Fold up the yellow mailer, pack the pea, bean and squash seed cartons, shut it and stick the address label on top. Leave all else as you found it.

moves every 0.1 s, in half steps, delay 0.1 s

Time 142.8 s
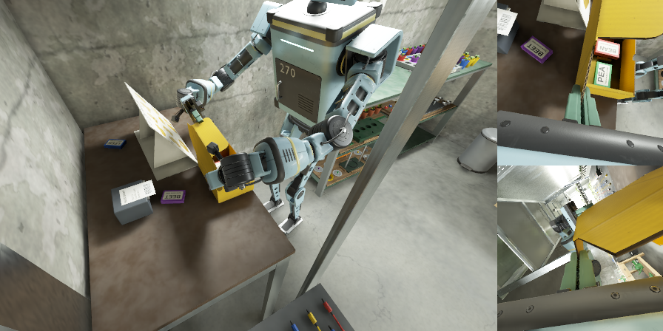C544 R458621432545500411518598509002e471628548 L478638376471577557589500545002e561598382

R496530499452500591500e520520483
R492528497452500591500e514514480
R487524493455500589500
R485522493457502584500
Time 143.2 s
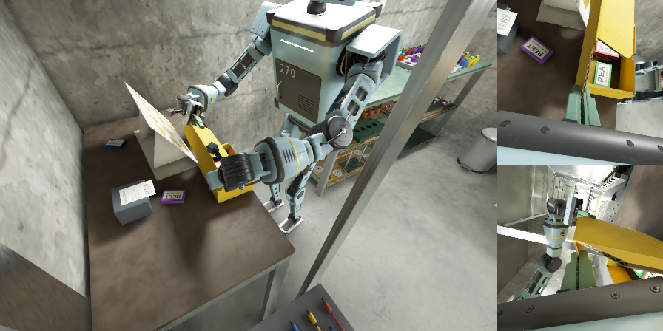C544 R457627432546499411453585475002e476633544 L478638376471577557589500545002e561598382

R485516493462502573500
R487510493474500553500
R499500499497500508500
R510492507519500462500
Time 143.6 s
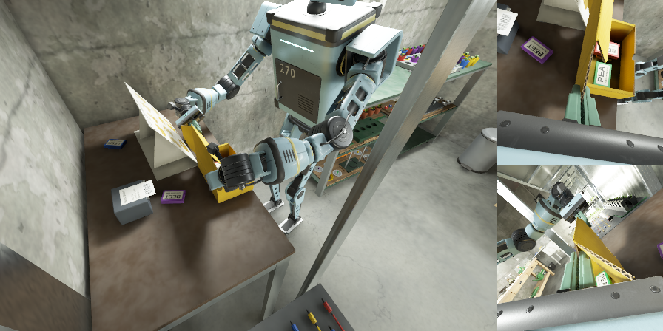C544 R454630430545500411423550461002e478634539 L478638376471577557589500545002e561598382

R517484512535500430500e490496530
R520476512542498411500e484490530
R517472509542498406500e486488522
R516470504538496407500e487490513
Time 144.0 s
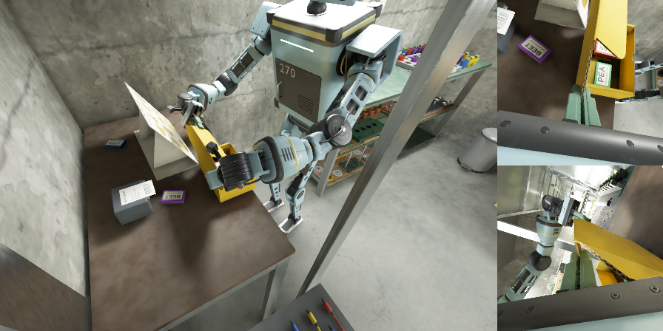C544 R456627432543504410456588483003e476632545 L478637376473577558589498545002e560597382

R510474502532496418500e487490507
R507478501525496434500e489490503
R503484503517496455500
R498490510510496473518
